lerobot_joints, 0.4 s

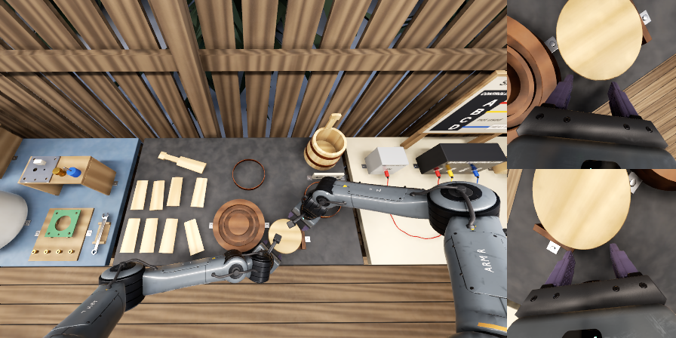R joints 67 34 -119 89 -46 -10 -172, 364 -191 841, -11 11 -99, 71 71 0, 66. L joints 20 19 -87 96 -12 -61 -123, 247 -72 837, 26 -27 -93, -71 -71 1, 66. Torso joints 683. Base. Head 0 66. Camera 219 0 1713, 41 0 -91, 0 -100 0
{"right_j1.pos": 66.8, "right_j2.pos": 34.0, "right_j3.pos": -119.5, "right_j4.pos": 89.0, "right_j5.pos": -45.6, "right_j6.pos": -9.5, "right_j7.pos": -172.2, "right_grip.pos": 70, "left_j1.pos": 20.2, "left_j2.pos": 18.9, "left_j3.pos": -87.4, "left_j4.pos": 95.7, "left_j5.pos": -12.4, "left_j6.pos": -61.0, "left_j7.pos": -122.8, "left_grip.pos": 70, "t1.pos": 683.5, "forward.pos": 0.0, "left.pos": 0.0, "turn_left.pos": 0.0, "pan.pos": 0.0, "tilt.pos": 66.0}

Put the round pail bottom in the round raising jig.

{"right_j1.pos": 66.1, "right_j2.pos": 33.5, "right_j3.pos": -119.5, "right_j4.pos": 89.7, "right_j5.pos": -45.3, "right_j6.pos": -10.8, "right_j7.pos": -171.3, "right_grip.pos": 70, "left_j1.pos": 20.4, "left_j2.pos": 17.3, "left_j3.pos": -86.7, "left_j4.pos": 93.5, "left_j5.pos": -13.2, "left_j6.pos": -60.3, "left_j7.pos": -122.8, "left_grip.pos": 70, "t1.pos": 683.4, "forward.pos": 0.0, "left.pos": 0.1, "turn_left.pos": 0.0, "pan.pos": 0.0, "tilt.pos": 66.0}
